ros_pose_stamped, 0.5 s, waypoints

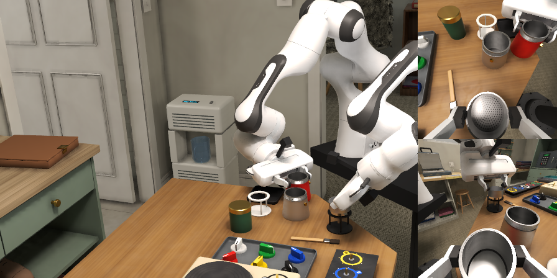R 574 -48 64, -5 98 -21, 100 5 0, 65. L 591 159 91, 33 -61 -72, -88 -47 0, 56. Camera 1516 1182 789, -44 -82 -35, -87 50 -7
right_pose: {position: {x: 0.5740, y: -0.0484, z: 0.0639}, orientation: {x: -0.535, y: -0.564, z: -0.433, w: 0.457}}
right_gripper: {position: 0.0648}
left_pose: {position: {x: 0.5914, y: 0.1592, z: 0.0907}, orientation: {x: 0.796, y: -0.477, z: 0.320, w: 0.191}}
left_gripper: {position: 0.0558}

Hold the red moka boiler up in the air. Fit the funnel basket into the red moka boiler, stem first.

right_pose: {position: {x: 0.5743, y: -0.0490, z: 0.1311}, orientation: {x: -0.535, y: -0.563, z: -0.433, w: 0.457}}
right_gripper: {position: 0.0549}
left_pose: {position: {x: 0.5854, y: 0.1215, z: 0.1874}, orientation: {x: 0.774, y: -0.512, z: 0.311, w: 0.206}}
left_gripper: {position: 0.0458}
